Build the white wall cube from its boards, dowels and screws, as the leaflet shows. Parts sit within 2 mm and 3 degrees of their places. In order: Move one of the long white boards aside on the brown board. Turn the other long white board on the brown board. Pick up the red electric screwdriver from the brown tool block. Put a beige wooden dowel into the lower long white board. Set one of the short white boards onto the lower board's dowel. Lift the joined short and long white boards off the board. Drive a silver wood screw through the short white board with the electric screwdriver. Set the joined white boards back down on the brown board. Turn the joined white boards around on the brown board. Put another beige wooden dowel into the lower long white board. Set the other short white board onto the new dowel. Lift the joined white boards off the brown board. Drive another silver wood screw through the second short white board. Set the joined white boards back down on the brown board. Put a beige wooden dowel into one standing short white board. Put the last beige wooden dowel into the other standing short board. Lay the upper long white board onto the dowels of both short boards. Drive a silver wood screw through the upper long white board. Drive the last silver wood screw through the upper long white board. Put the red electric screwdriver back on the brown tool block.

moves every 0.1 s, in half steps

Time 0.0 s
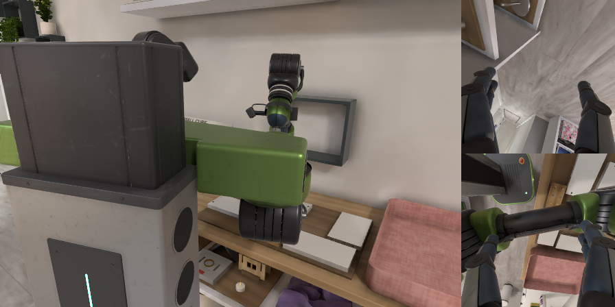C518 R531558425500600500528500596126t500425646i512574647m488574647e542584469 L352704522476588542468533411126t500575645i512426647m488426647e404661436

R500500498 L500498498
L497498493
L491498484
L478498466
L463498445
L451498424
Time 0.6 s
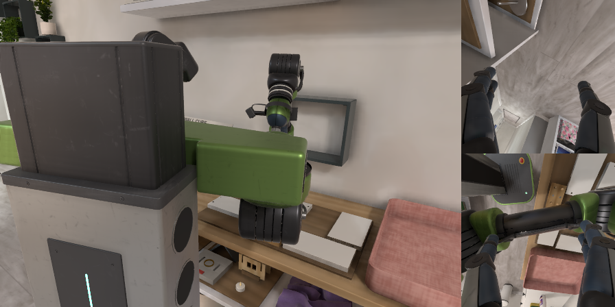C518 R531558425500600500528500596126t500425646i512574647m488574647e542584469 L349704518476588541468533411126t500575645i512426647m488426647e404662433

L443498411
L440498406
L441498408
L449498424
L462498442
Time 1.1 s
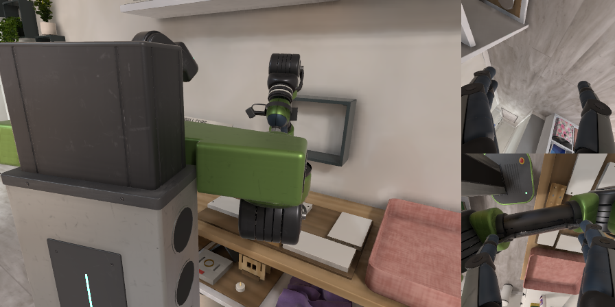C518 R531558425500600500528500596126t500425646i512574647m488574647e542584469 L337704501477588542468534412126t500575645i512426647m488426647e405664424

L476498463
L487498479
hold
hold
hold
hold
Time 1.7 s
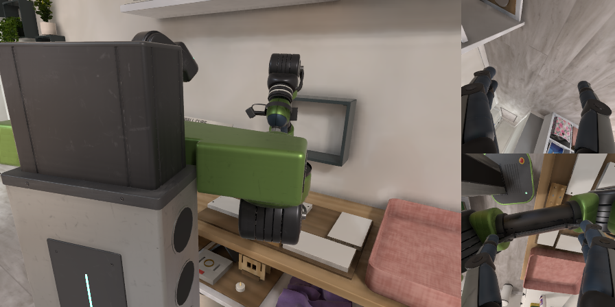C518 R531558425500600500528500596126t500425646i512574647m488574647e542584469 L334704496476588541468533411126t500575645i512426647m488426647e405664422

hold
hold
hold
L500496498
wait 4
R503496496
R503492496e502494500 L502492500e500492500
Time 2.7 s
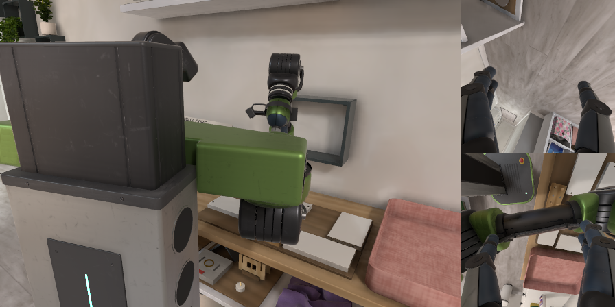C518 R531558425500600500528500596126t500425646i512574647m488574647e542584469 L334704496476588541468533411126t500575645i512426647m488426647e405664422

R501484496e502486500 L502482500e500484500
R500474498e500476500 L502472498e500474500
R500466498e500468500 L500462498e500464500
R500456498e500458500 L500454498e500454500
R501446496e500448500 L500446498e500446500
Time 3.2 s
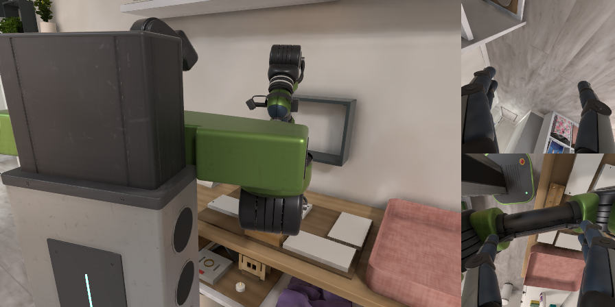C518 R531552425500600500528500596126t500425646i512574647m488574647e542578469 L334697496476588541468533411126t500575645i512426647m488426647e405659422

R501438496e500440500 L500436500e500442502
R501430496e502432500 L500428498e498442502
R502432498e502434500 L500430500e497442504
R502436498e502438500 L500436498e500444502
R502442498e500444500 L500440498e500444502
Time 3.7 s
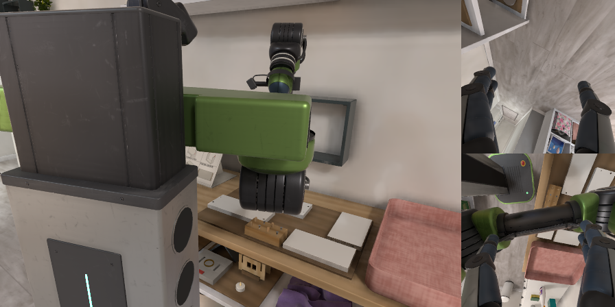C518 R531539425500600500528500596126t500425646i512574647m488574647e542566469 L334684496476588541468533411126t500575645i512426647m488426647e405648422

R500442498e500444500 L500442498e500444500
R501442496e500444500 L500440498e500444500
R501444496e500446500 L500444498e500444500
R501446496e500450500 L500446498e500444500
R500446498e500448500 L500444498e500444500
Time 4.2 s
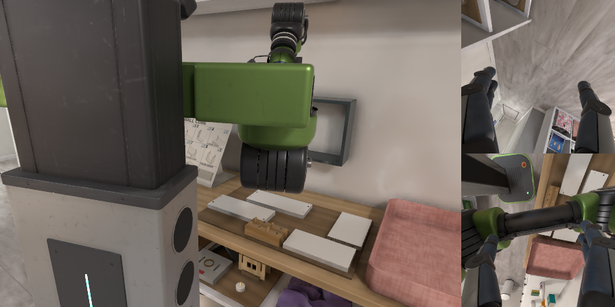C518 R531528425500600500528500596126t500425646i512574647m488574647e542554469 L334673496476588541468533411126t500575645i512426647m488426647e405637422

R500446498e500448500 L502444498e500444500
R500446498e500448500 L500442498e500444500
R503442496e502444500 L500440500e500444502
R503442496e502444500 L500442500e500444502
R503444496e502446500 L500442500e500444502
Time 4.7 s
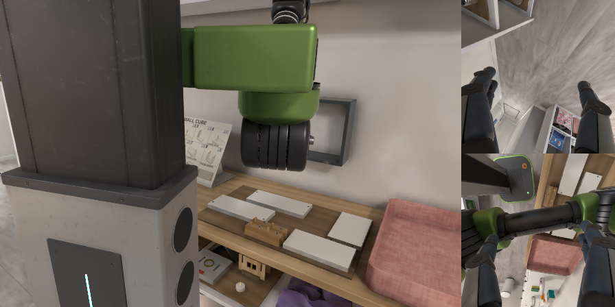C518 R531517425500600500528500596126t500425646i512574647m488574647e542543469 L334662496476588541468533411126t500575645i512426647m488426647e405626422

R501446496e500448500 L502444498e500444500
R501442496e500446500 L502440498e500444500
R500442498e500444500 L500442498e500444500
R500444498e500446500 L500442498e500444500
R500446498e500450500 L500446498e500444500
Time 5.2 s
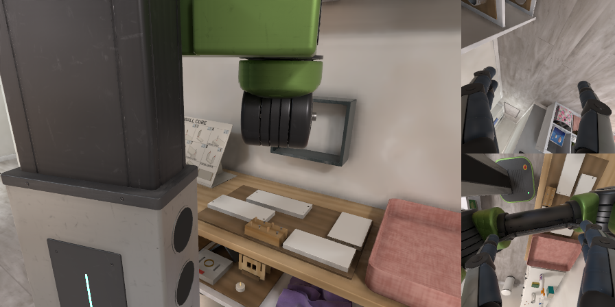C518 R531506425500600500528500596126t500425646i512574647m488574647e542532469 L334651496476588541468533411126t500575645i512426647m488426647e405614422

R501444496e500448500 L500444498e500444500
R503446496e502448500 L500444498e500444500
R503444496e502446500 L500442498e500444500
R503444496e502446500 L500442498e500444500
R501444496e500446500 L500442498e500444500
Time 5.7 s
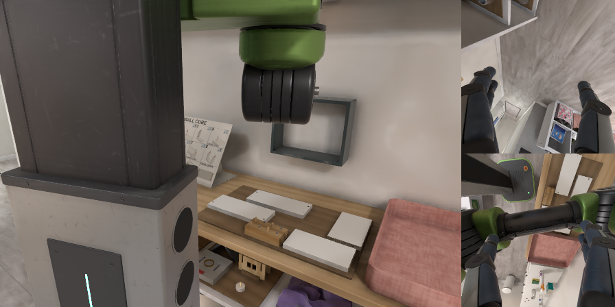C518 R531495425500600500528500596126t500425646i512574647m488574647e542521469 L334640496476588541468533411126t500575645i512426647m488426647e405603422

R501444496e500446500 L500442498e500444500
R501444496e500446500 L500442498e500444500
R500442498e500446500 L500442498e500444500
R500444498e500446500 L502442498e500444500
R500444498e500446500 L502442498e500444500
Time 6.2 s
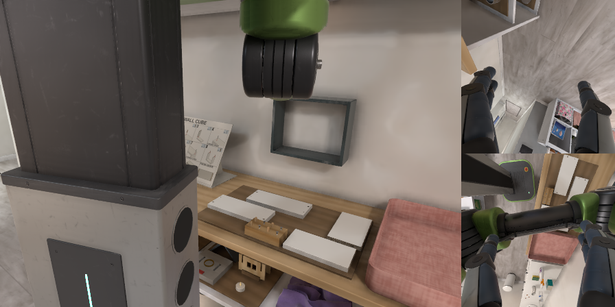C518 R531484425500600500528500596126t500425646i512574647m488574647e542510469 L334629496476588541468533411126t500575645i512426647m488426647e405592422

R503444496e500448500 L502442498e500444500
R503444496e502448500 L500444498e500444500
R503448496e502450498 L500448498e500444500
R501456496e500458498 L500454498e500444500
R501464496e500466498 L500462498e500452500
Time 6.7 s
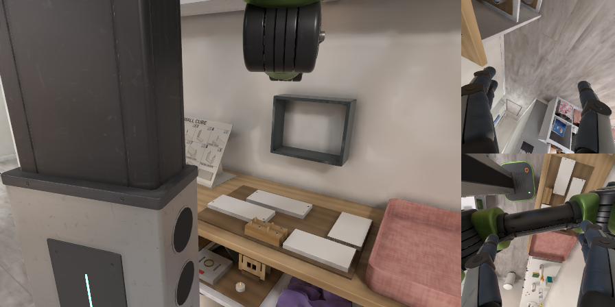C518 R531473425500600500528500596126t500425646i512574647m488574647e542499469 L334619496476588541468533411126t500575645i512426647m488426647e405581422

R501474496 L500472498e500466500
R501484496 L500482498e500480500
hold
hold
hold
hold
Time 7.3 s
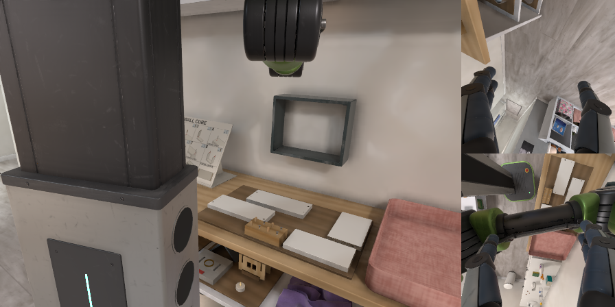C518 R531471425500600500528500596126t500425646i512574647m488574647e542496469 L334616496476588541468533411126t500575645i512426647m488426647e405577422

B499500495
B496501481
R503498496 B493503463
B489505448
B487505438
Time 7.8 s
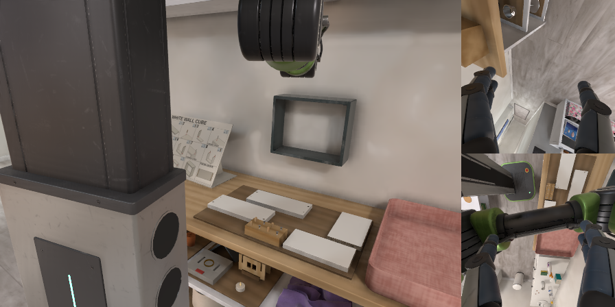C518 R534471415500600499538501592126t500425646i512574647m488574647e548496459 L347616508481588544458533416126t500575645i512426647m488426647e408577425

B486505434
B487505436
B489505445
B492504458
B496502476
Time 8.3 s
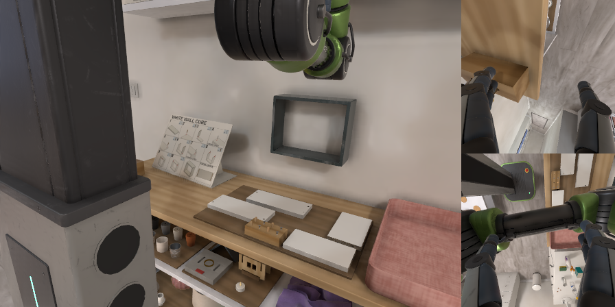C518 R537471395500600500556500583126t500425646i512574647m488574647e560496435 L371616523490588547442533425126t500575645i512426647m488426647e416577430

hold
hold
hold
hold
hold
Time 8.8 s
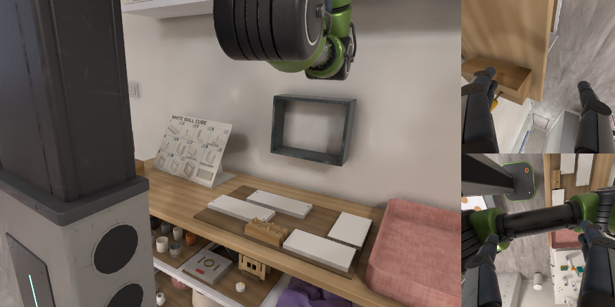C518 R537471395500600500556500583126t500425646i512574647m488574647e561496433 L372616524490588547442533426126t500575645i512426647m488426647e416577431

R504500491491504504500 L514496492497508504500t500496500i500504500m500504500
R513500486482510511500 L530496489495518507500t500488500i500512500m500512500
R526500480461518524500 L562496481491534517500t500488500i500512500m500512500
R537498472445524533500 L590494473488550522500t500496501i500502501m500502501
R546496468433528543500 L614492464485562528500t500483502i500512502m500512502
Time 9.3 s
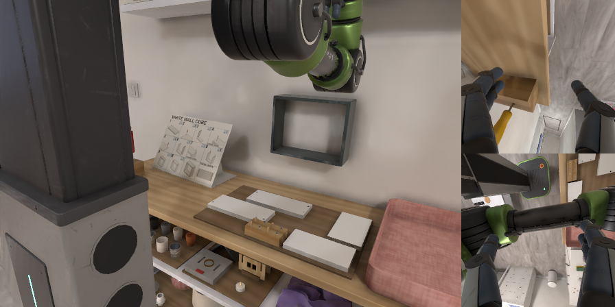C518 R540471392487597479562525574126t500425646i512574647m488574647e566504428 L381616521491590544426524437111t500564646i512436647m488436647e419577426

R553494467426530550500 L627490462482570531500t500497500i500503500m500503500
R554494471423530555500 L631490459480574531500t500482501i500515501m500515501
R557496476423528557500 L631490459481578529500t500506498i500497498m500497498
R558496480424524560500 L631490459481578527500
R562498485424522562500 L631492459481580525500
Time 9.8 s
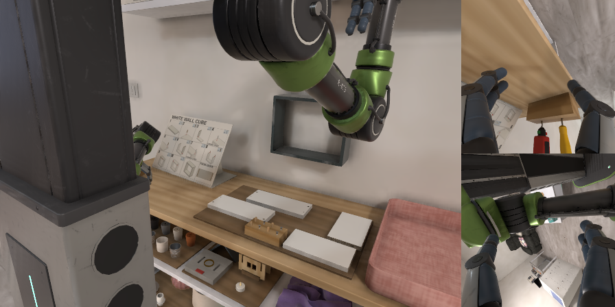C518 R551469386447562442553578535126t500425646i512574647m488574647e573528411 L408614513493593536402499481100t500559646i512442647m488442647e423578413

R565502489426516564500 L633492459481580525500t500504499
R568508492425512566500 L631492459482580523500
R570514496427506568500 L631492459482580521500
R571518501427502568500 L631492461482580519500
R572524507428494570500 L633494461483582517500
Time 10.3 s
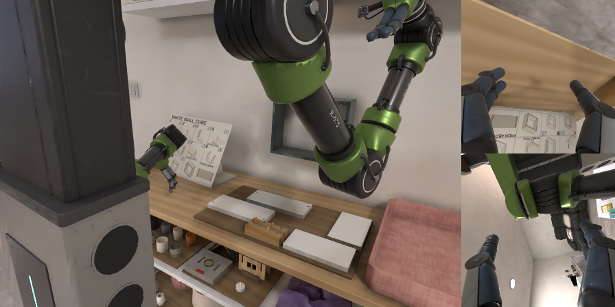C518 R564469385428498430512598485126t500425646i512574647m488574647e565553391 L434613505494596527408484536104t500561646i512440646m488440646e419578406

R571532511430488571500 L633494461483582517500
R572540515434482572500 L633492461483582515500
R569546521436476572500 L633492461483582513500
R567550524440468573500 L633492461484584511500
R564556530442462573500 L633492461484584509500
